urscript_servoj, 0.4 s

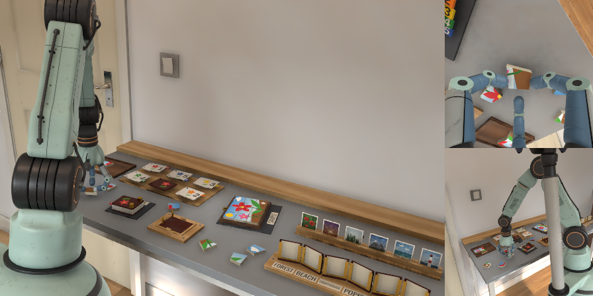R joints -35 15 127 -12 29 -56, 286 217 818, 0 0 -100, -19 98 0, 36, tips 0 -27 133, 23 14 133, -21 12 132. Torso joints 182. Base. Camera -587 -695 1427, 83 43 -36, 47 -88 3
servoj([-0.6077, 0.2680, 2.2116, -0.2155, 0.5147, -0.9716])
rq_move(191)
set_thumb([0.000, -0.027, 0.133])
set_index([0.023, 0.014, 0.133])
set_middle([-0.021, 0.012, 0.132])
set_torso([0.182])
set_base([0.000, 0.000, 0.0000])

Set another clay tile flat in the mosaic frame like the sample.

servoj([-0.6384, 0.3152, 2.0272, -0.1706, 0.6586, -1.2173])
rq_move(217)
set_thumb([0.000, -0.025, 0.132])
set_index([0.020, 0.011, 0.132])
set_middle([-0.020, 0.012, 0.132])
